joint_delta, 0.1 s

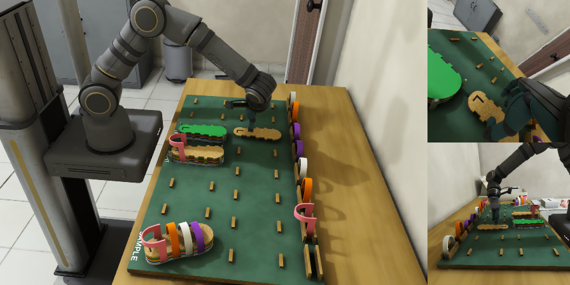R joints -11 30 -18 96 50 69 -119, 475 82 54, -1 0 -100, 0 100 0, 31, tips 13 9 91, 13 69 92, 5 37 62. Torso joints 460. Base. Camera 448 -791 650, -8 79 -61, 99 10 1

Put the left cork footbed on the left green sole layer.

R504522505470505500503500t500500500i500500500m500500500 B500500500
